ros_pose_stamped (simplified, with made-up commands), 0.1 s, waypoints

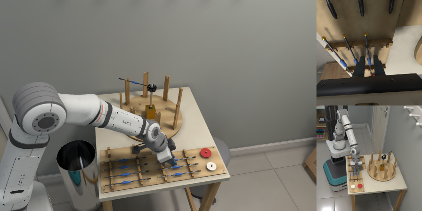R 633 -12 19, 46 -15 -87, 30 95 0, 20. Camera 235 -482 880, 40 61 -69, 87 -50 6
pose: {position: {x: 0.6334, y: -0.0122, z: 0.0194}, orientation: {x: 0.149, y: 0.956, z: -0.038, w: 0.249}}
gripper: {position: 0.0197}

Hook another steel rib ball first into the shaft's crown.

pose: {position: {x: 0.6331, y: -0.0122, z: 0.0199}, orientation: {x: 0.149, y: 0.956, z: -0.038, w: 0.249}}
gripper: {position: 0.0000}
